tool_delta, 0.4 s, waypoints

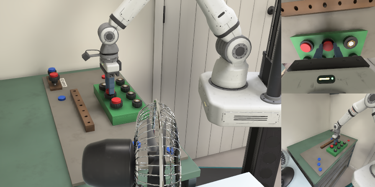R -117 566 1170, 0 100 0, -36 0 93, 34. Camera 658, 0 45 89, 100 -1 0

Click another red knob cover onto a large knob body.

R500500511500500500488
